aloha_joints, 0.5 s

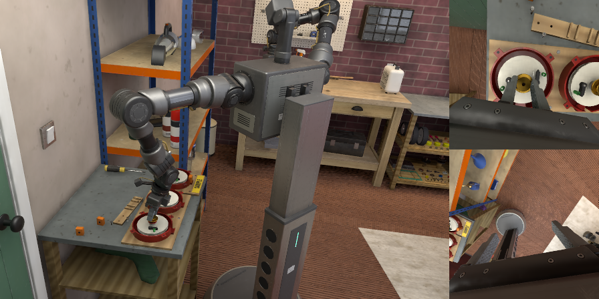R joints -29 137 39 127 -64 31 162, 411 -343 452, 0 0 -100, 0 -100 0, 110. L joints 22 96 -112 128 17 -40 114, 127 536 81, 21 15 -96, 59 -81 0, 28. Torso joints 919. Base. Camera -910 1109 949, 67 -60 -44, -63 -77 7
[0.380, 1.670, -1.954, 2.225, 0.289, -0.692, 1.997, 0.25, -0.501, 2.395, 0.689, 2.208, -1.113, 0.549, 2.822, 1.00, 0.919, 0.000, 0.000, 0.000]

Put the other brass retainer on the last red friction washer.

[0.377, 1.650, -1.956, 2.205, 0.295, -0.692, 2.001, 0.17, -0.501, 2.394, 0.689, 2.208, -1.113, 0.549, 2.822, 1.00, 0.919, 0.000, 0.000, 0.000]
